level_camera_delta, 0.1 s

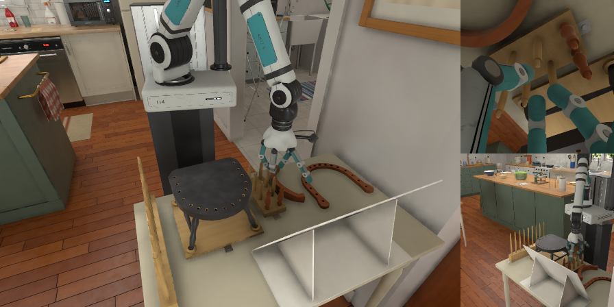R 149 508 649, 0 100 1, -88 0 -47, 21, tips 0 -19 146, 113 -36 129, 11 14 146, -11 14 146, -113 -36 129. Base. Camera 662, 0 58 82, 100 0 0

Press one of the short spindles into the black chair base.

R501528500499511499501t500500500i500500500m500500500r500500500l500500500
